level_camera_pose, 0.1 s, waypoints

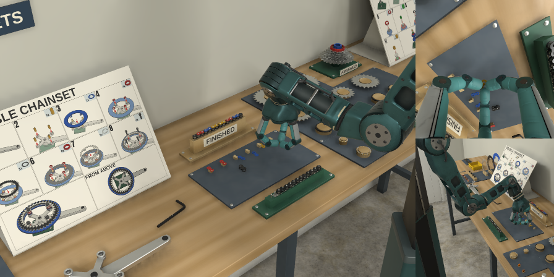R 164 807 1148, 0 100 0, -33 0 -94, 7, tips 0 -14 136, 9 5 136, -9 5 136. Base. Camera 843, -2 56 83, 100 3 0
R541702537500600500467500406007t500500500i500500500m500500500 B500500500

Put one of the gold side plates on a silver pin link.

R547700515500600500528500404005t500501499i500499499m500499499 B500500499
